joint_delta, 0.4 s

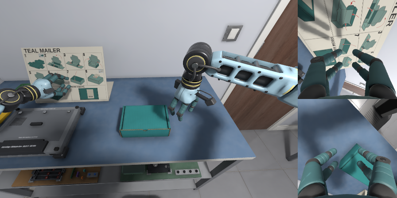R joints 97 41 -88 107 -83 95 114, 444 -131 1001, 0 0 -100, -67 74 0, 49, tips 18 -32 131, 19 33 131, -19 33 131, -19 -32 131. L joints 56 83 -68 93 -56 11 -37, 625 422 1004, 90 -28 -33, 34 -4 94, 23, tips 18 19 131, 19 -20 131, -19 -20 131, -19 20 131. Torso joints 675. Base. Head 0 45. Camera 135 1 1377, 71 0 -71, 0 -100 0

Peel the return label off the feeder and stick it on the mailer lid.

R500501500501500500500499i500499500m500500499r500500500 L364468657414785560141500t500500500i500500500m500500500r500500500 B500500500 E499500
